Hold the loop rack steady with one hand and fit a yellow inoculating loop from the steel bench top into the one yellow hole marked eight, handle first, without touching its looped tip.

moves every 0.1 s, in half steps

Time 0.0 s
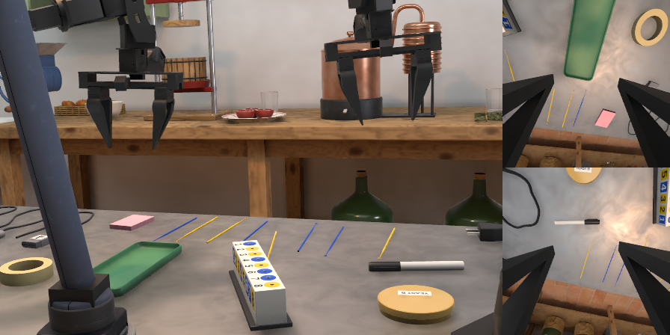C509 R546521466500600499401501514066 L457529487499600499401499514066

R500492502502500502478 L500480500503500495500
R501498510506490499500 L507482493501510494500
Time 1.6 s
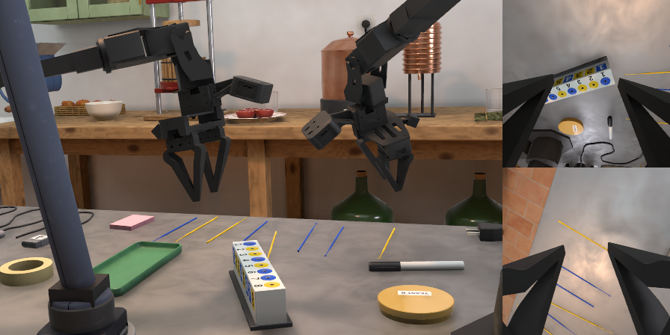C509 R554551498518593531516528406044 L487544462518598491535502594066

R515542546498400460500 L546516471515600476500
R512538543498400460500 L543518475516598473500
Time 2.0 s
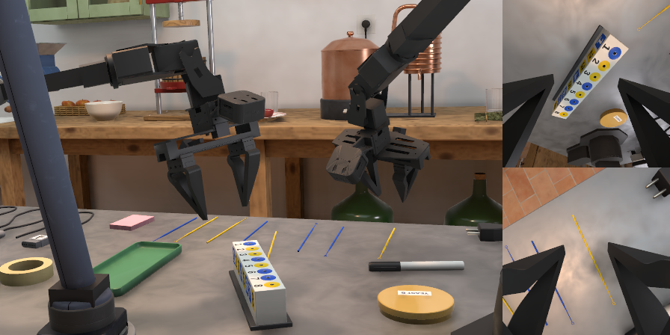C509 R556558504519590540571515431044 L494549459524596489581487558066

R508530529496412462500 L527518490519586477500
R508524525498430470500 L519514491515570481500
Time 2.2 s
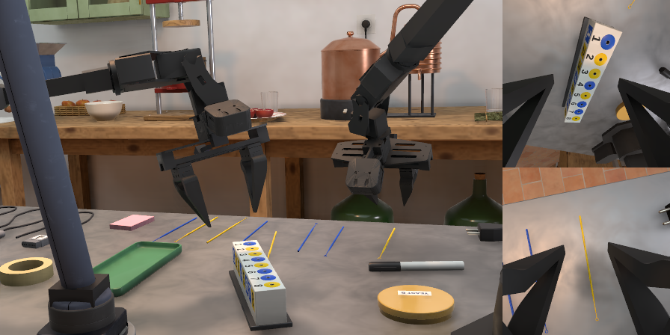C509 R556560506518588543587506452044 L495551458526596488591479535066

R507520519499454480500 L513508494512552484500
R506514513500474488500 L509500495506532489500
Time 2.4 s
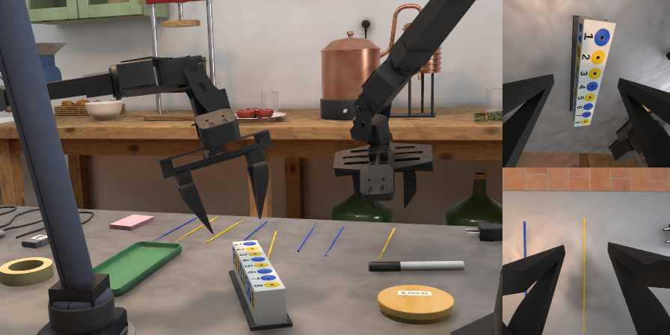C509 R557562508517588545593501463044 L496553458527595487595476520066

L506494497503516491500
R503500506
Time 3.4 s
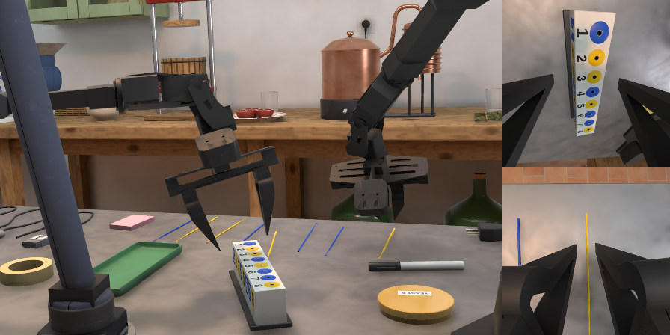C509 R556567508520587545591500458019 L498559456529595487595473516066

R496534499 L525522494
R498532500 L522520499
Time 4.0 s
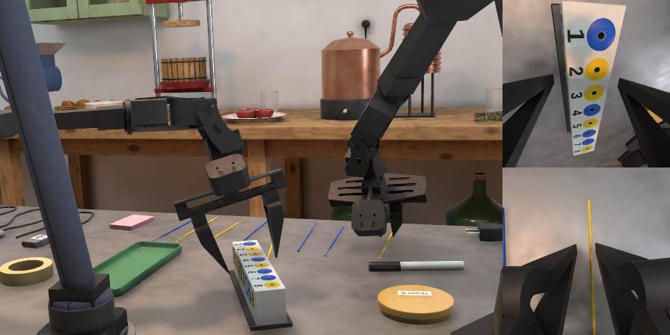C509 R555574508521587545590500457019 L501566456529595488595473516066

hold
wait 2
R498500500
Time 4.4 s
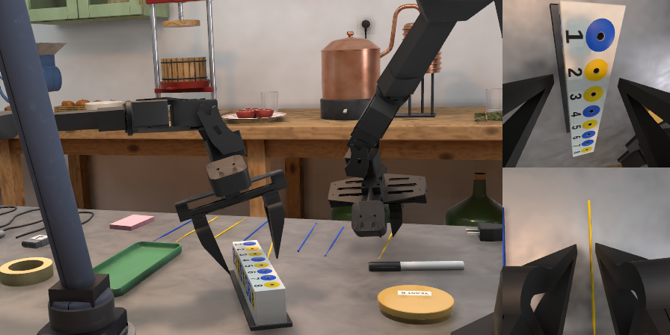C509 R555574508521587545591500457019 L501566456529595488595473516066

R498500500502500500481 L508480501501500494460
L508480501501500494460
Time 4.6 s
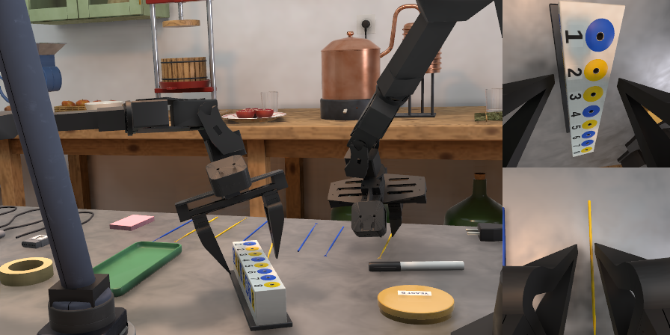C509 R555574508521586546590501457013 L501566456530595488595472516060

R500502500 L508480499501500494460
L506480499501500496460
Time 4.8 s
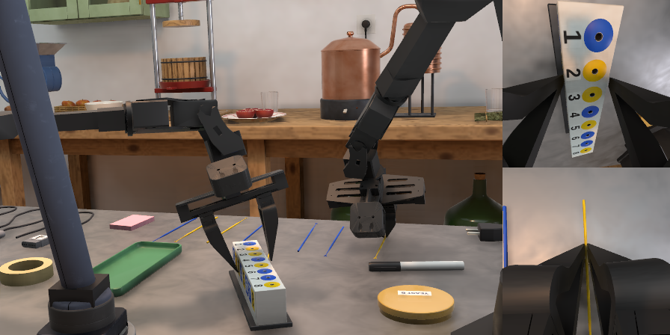C509 R555574508521586546591501458002 L501566456530595488595472516042

R504500499500500500500 L506480499501502496460
L506478499501502496460
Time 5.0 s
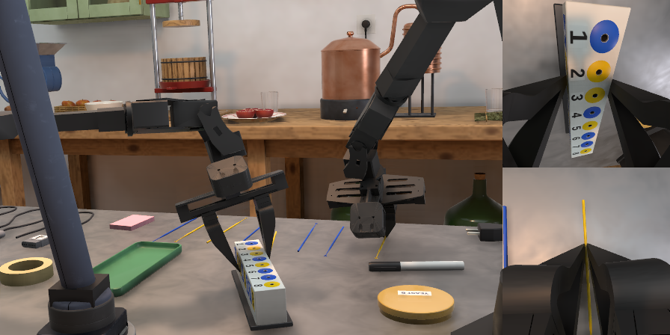C509 R555574508521586546591501458002 L501566456530595488595473517039

hold
hold
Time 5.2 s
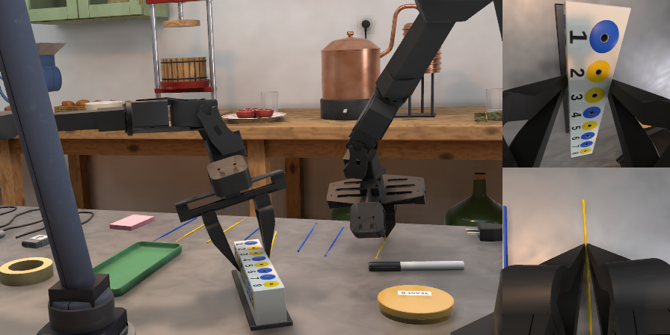C509 R555574508521586546591501458002 L501566456529595488595473517039

hold
R506480499
R508460497
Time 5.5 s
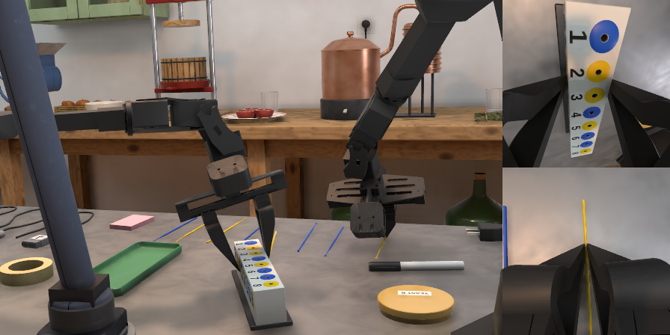C509 R555574507521586546591500458002 L501566456529595488595473517039

R507430495
R505402495
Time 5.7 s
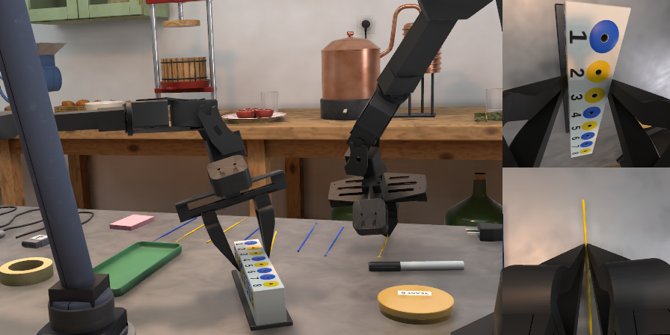C509 R556573506522587544591498458002 L501566456529595488595473517039

R501396496
R499408496
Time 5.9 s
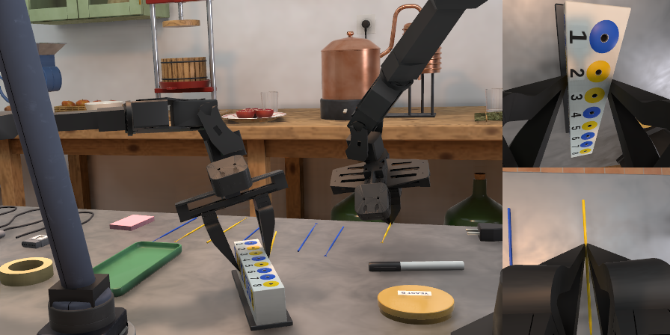C509 R556566505522588543591498458002 L501566456529595488595473517039

R496432499
hold
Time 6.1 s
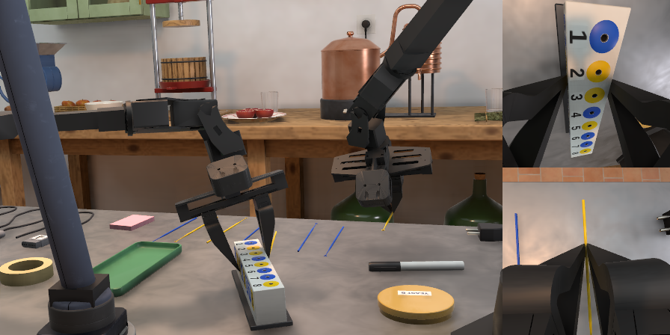C509 R557562504522587543590498457002 L501566456529595488595473517039

hold
hold
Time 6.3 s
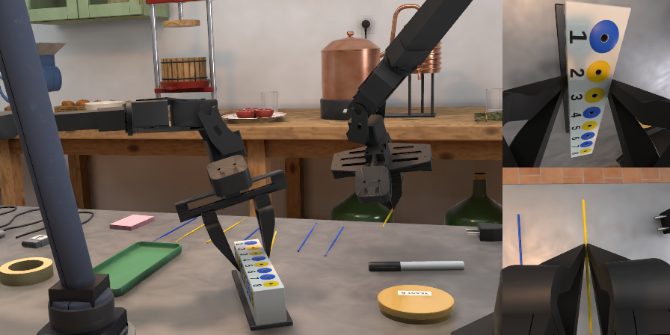C509 R556561503522588543590498457002 L501566456529595488595473517039

R490462498500504510500
R481450483492512517500
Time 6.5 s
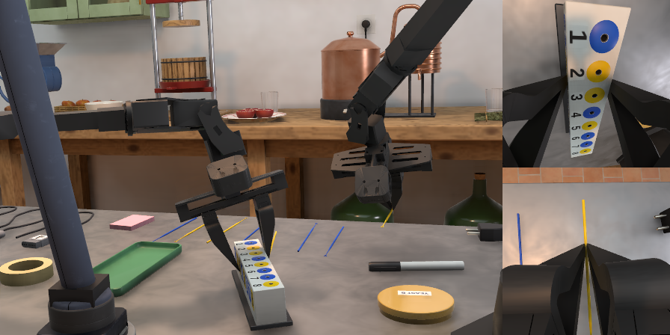C509 R556561503522588542590498457002 L501566456529595488595473517039

R468434460480522529500
R452424438471532539500
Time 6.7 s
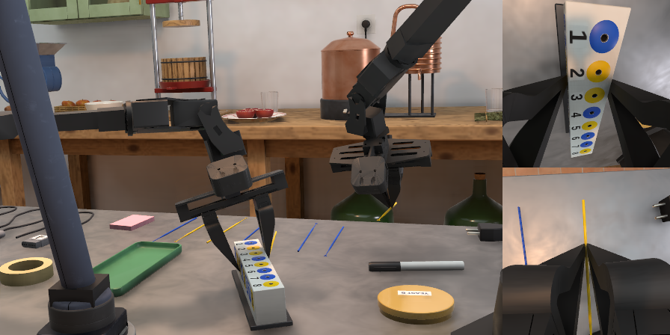C509 R555559500519592536588500453002 L501566456529595488595473517039

R439422414462536546500
R428422398459536551500
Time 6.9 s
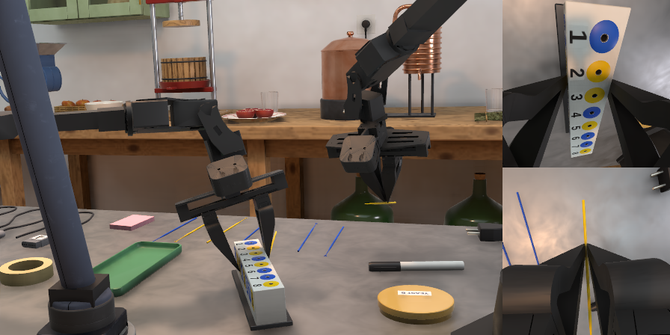C509 R551555493512597523583503444002 L501566456529595488595473517039

R422424388459534551500
R422428384459532551500
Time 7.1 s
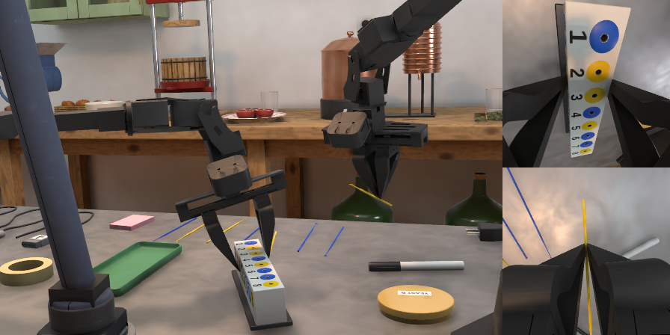C509 R546551483500600509576505435002 L501566456529595488595473517039

R421436380459530551500
R422448374457530551500
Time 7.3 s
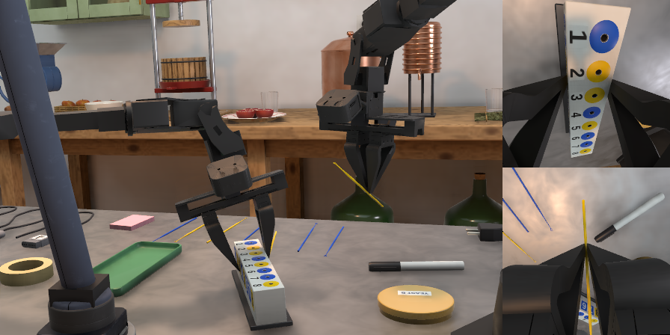C509 R540546474488599498569507428002 L501566456529595488595473517039

R423458368457528553500
R423464366457528553500
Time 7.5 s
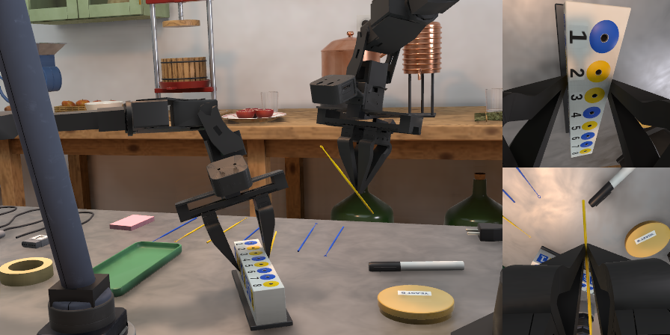C509 R534544464474596486562506421002 L501566456529595488595473517039

R419470369458528557500
R416476375456528559500
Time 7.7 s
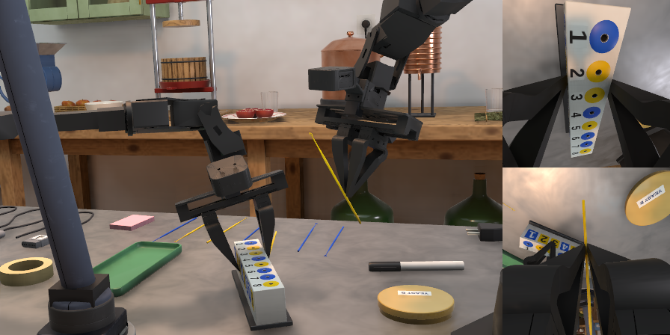C509 R528542453459589478555504416002 L501566456529595488595473517039

R411482382455530561500
R411486392457530563500
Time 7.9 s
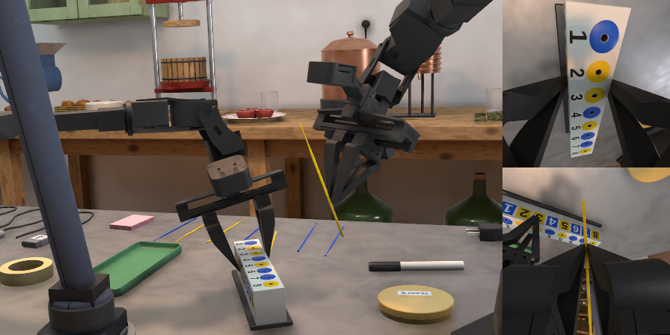C509 R522541443444577470547500412002 L501566456529595488595473517039

R420494409464528556500
R430502428471524549500
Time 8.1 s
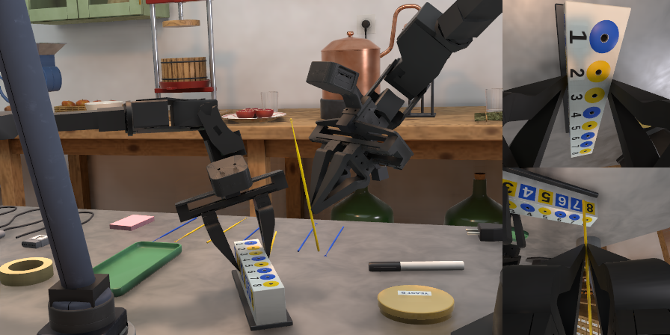C509 R515541435430563466541497409002 L501566456529595488595473517039

R444508450481518533500
R457510468
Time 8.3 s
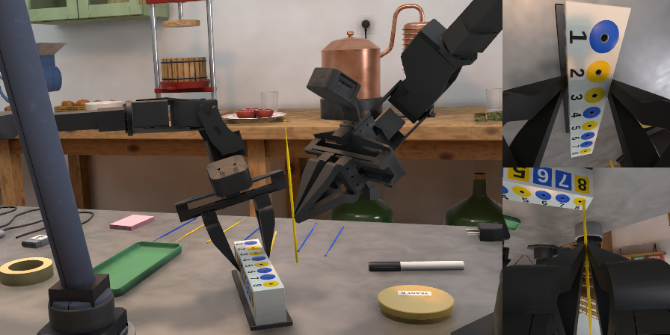C509 R510542430422553466537495407002 L501566456529595488595473517039

R471510484
R485506492
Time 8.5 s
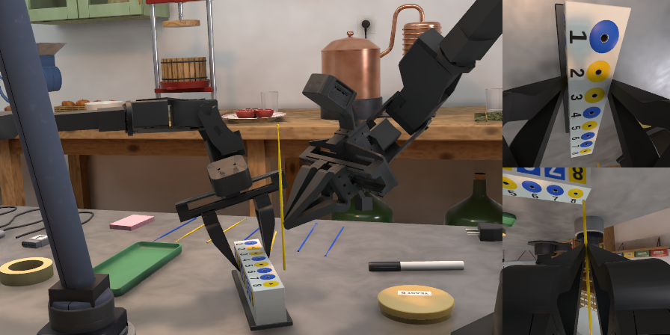C509 R508543428420550467535494407002 L501566456529595488595473517039

hold
hold
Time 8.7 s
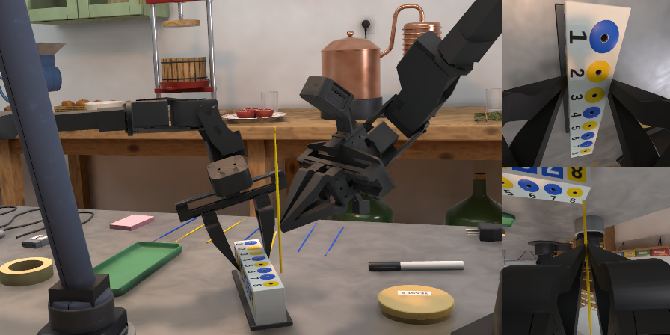C509 R507543428420550467535494406002 L501566456529595488595473517039

hold
R491500505499500504500
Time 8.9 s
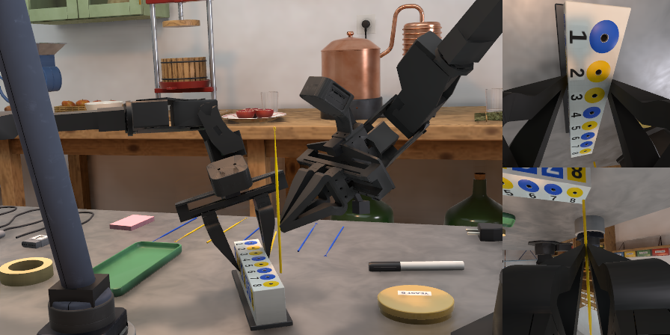C509 R507543428420550467535494406002 L501566456529595488595473517039

R480504515497500509500
R473506520496500511500
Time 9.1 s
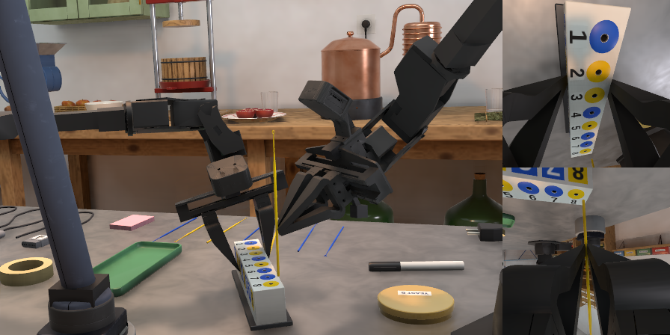C509 R506545428419548466535493407002 L501566456529595488595473517039

R475500520498500510500
hold
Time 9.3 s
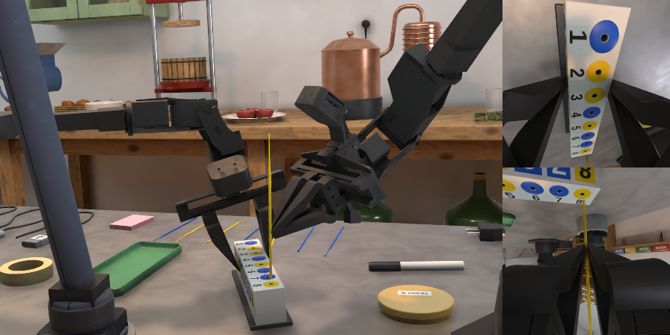C509 R504546429418546466535492407002 L501566456529595488595473517039

hold
hold
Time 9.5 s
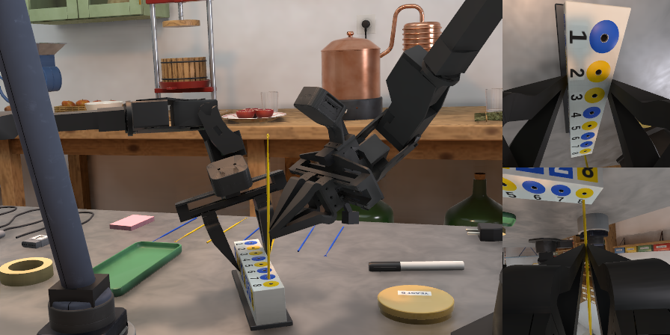C509 R504546430418546466535492407002 L501566456529595488595473517039

R493490507
R495492507500500502500
R499496508500502502500
R499498508
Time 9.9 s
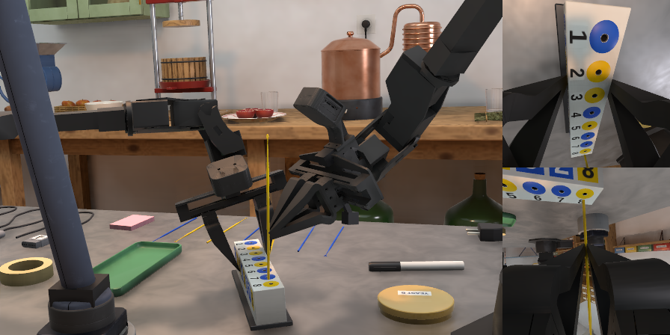C509 R504546430418546466535492407002 L501566456529595488595473517039

hold
R499496506500502502500
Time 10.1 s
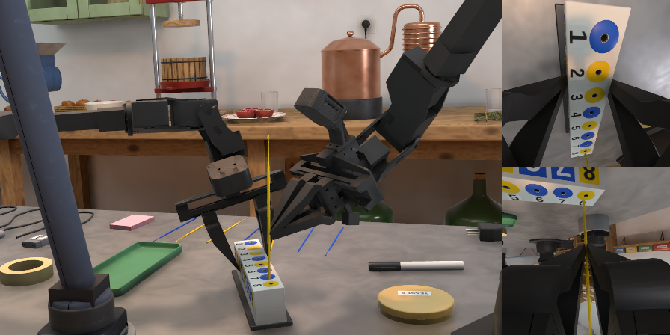C509 R504546430418546466534492406002 L501566456529595488595473517039

hold
hold
R498494502
R502494500
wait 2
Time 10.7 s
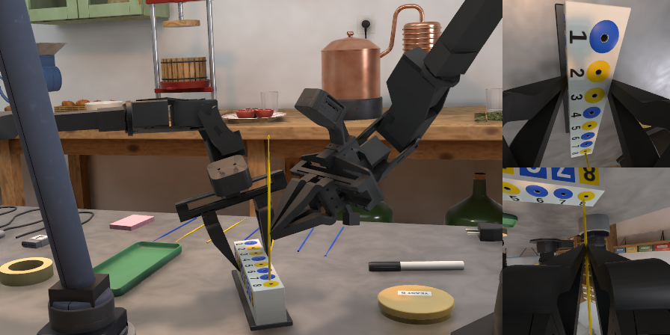C509 R504546430418546466534492406002 L501566456529595488595473517039

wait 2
R500496498
R500500498500500500500
R500502498498500500500
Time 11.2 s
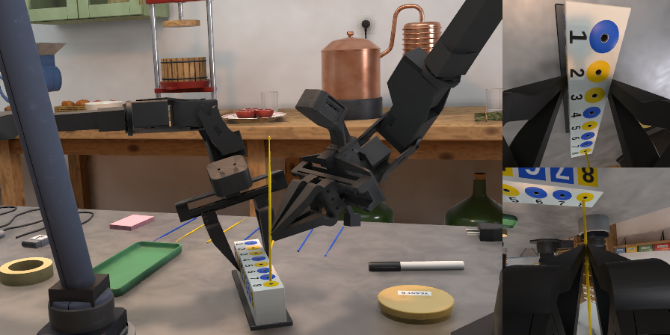C509 R505546430418546466534492406002 L501566456529595488595473517039

R500504500496502499500
R500508498
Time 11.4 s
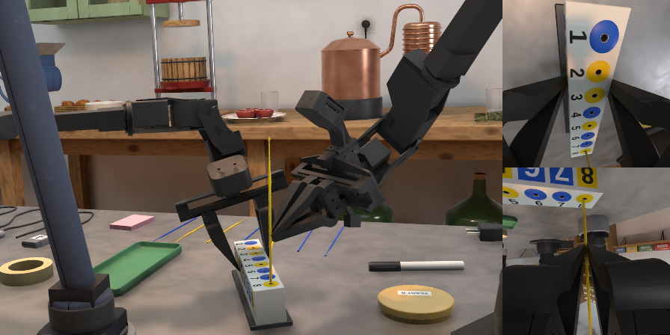C509 R505547430418546466534491406002 L501566456529595488595473517039

R500508498496500499500
R500506500496500499500
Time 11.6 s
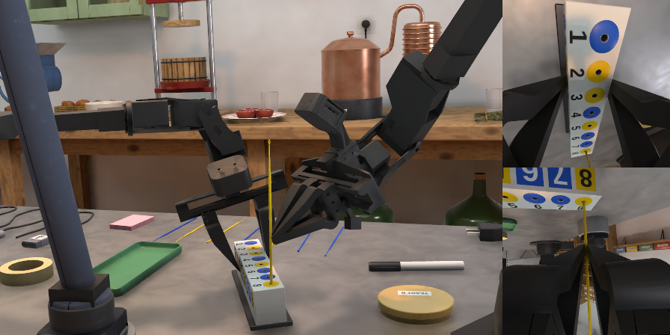C509 R505548430418546465534489406002 L501566456529595488595473517039

R498504500
hold
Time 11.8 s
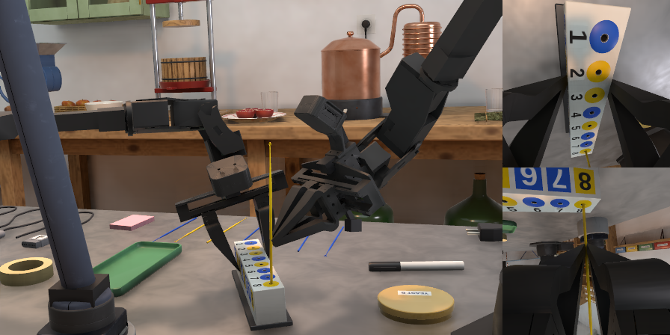C509 R505548430419546465534488407002 L501566456529595488595473517039

hold
R498504500502500502500
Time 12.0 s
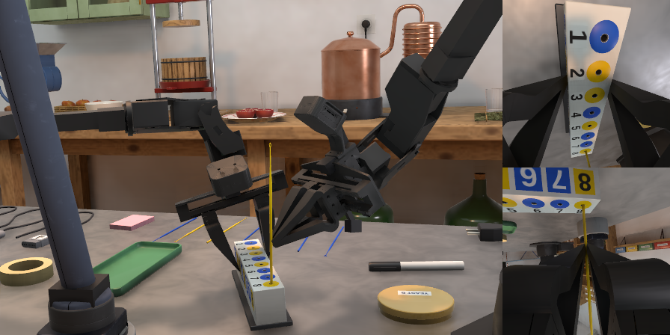C509 R505549430419546465534488407002 L501566456529595488595473517039

R498512498504502501500
R498520498506502501500
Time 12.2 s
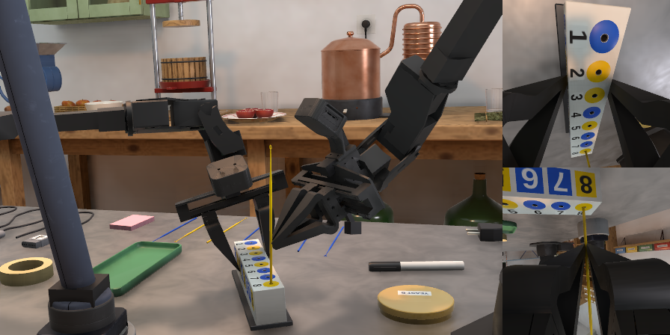C509 R505550430418546466534490406002 L501566456529595488595473517039

R497528496
R497534496504502501500
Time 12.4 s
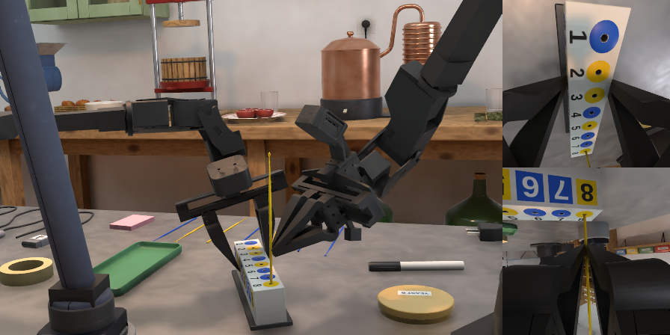C509 R505552430418547466534491406002 L501566456529595488595473517039

R499536496504500501500
R500532498
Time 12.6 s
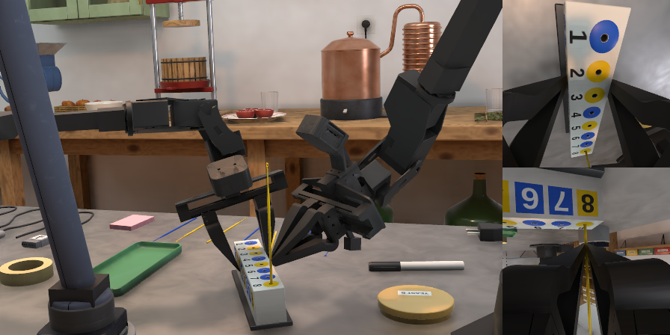C509 R505555429418547467534493406002 L501566456529595488595473517039

R498524500
R498514500500502500500
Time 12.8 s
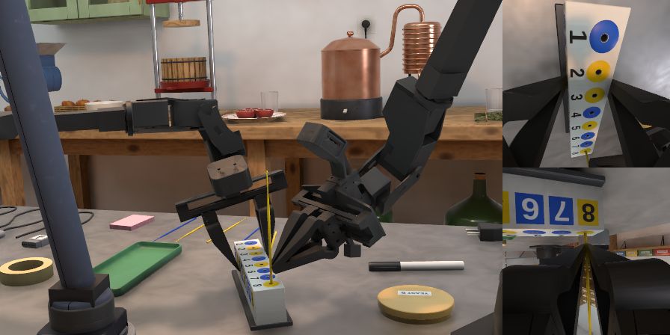C509 R504557429418547467534493406002 L501566456529595488595473517039

hold
hold
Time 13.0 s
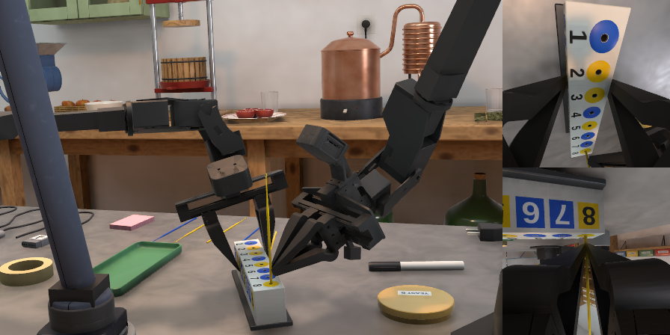C509 R504557429418547467534493406002 L501566456529595488595473517039

hold
R498500500500500500526
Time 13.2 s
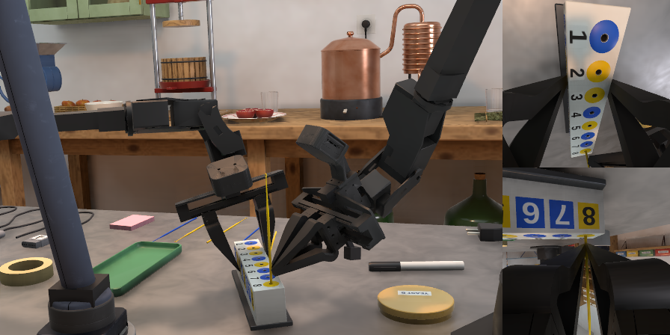C509 R504557429418547467533493406002 L501566456529595488595473517039

hold
hold
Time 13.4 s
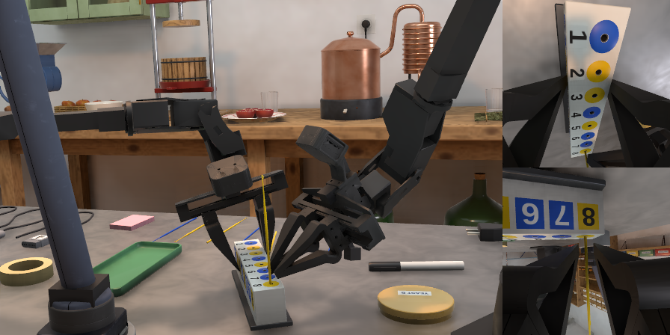C509 R504558429418547467533493406020 L501566456529595488595473517039

R498498500
hold
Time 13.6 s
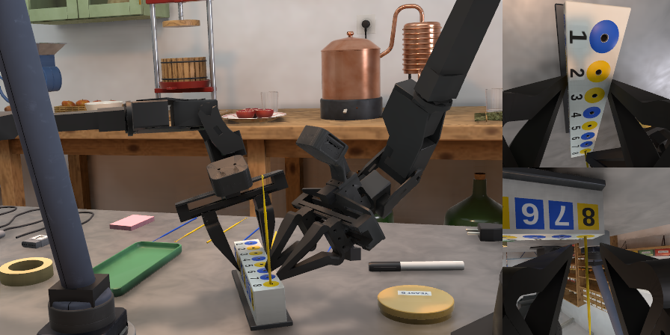C509 R504558429418547467534493406028 L501566456529595488595473517039

hold
R502496502 L508478499501502494523
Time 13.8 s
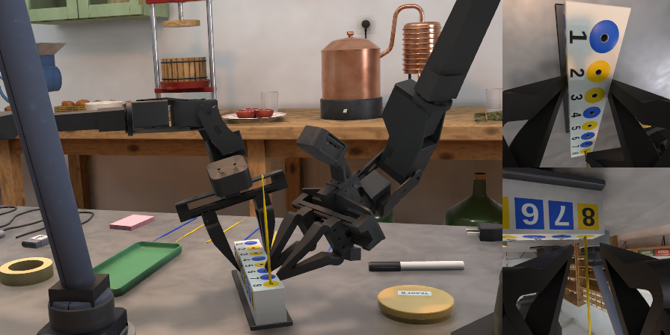C509 R504558429418547467534493406028 L501566456529595488595473516040

R515492508
R535486517
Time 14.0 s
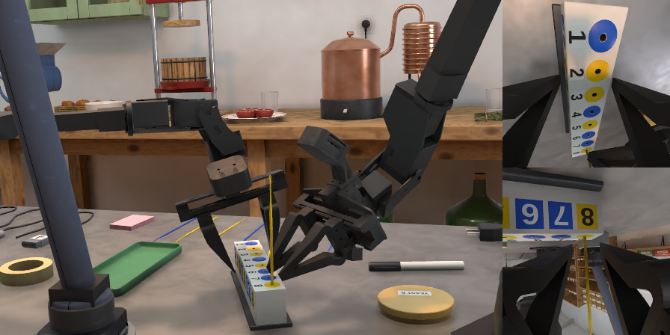C509 R506558430419548467534492406028 L501566456530595488595472516058

R559468528
R578450535 L506476499
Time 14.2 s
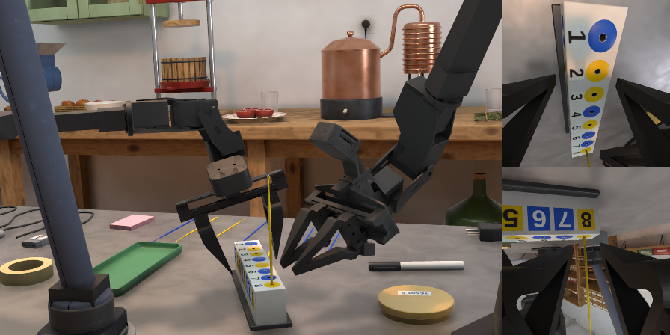C509 R511556432419548467533491406028 L501566456530595488595472516062

R582434536 L502462498
R578428535505500503500 L495440497
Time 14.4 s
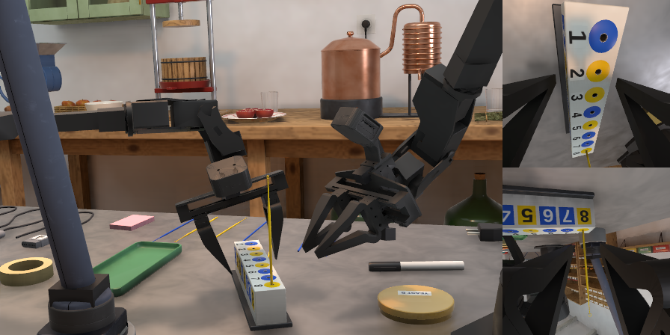C509 R518552434418547467533490406028 L501567456529595488595473516062

R563434527 L483404492
R548446521 L474360492
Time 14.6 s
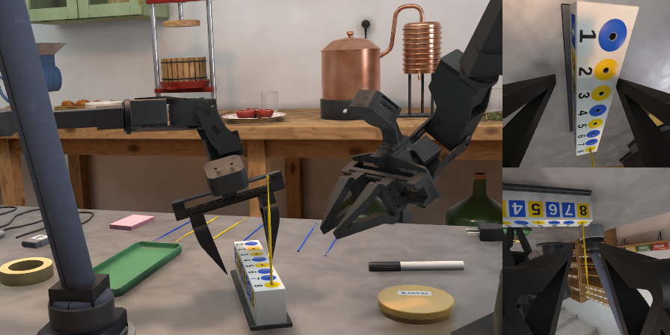C509 R523547436418547467532491406028 L499565456527595487596475516062

R528464514 L468336491502500490500
R514476510 L462340492
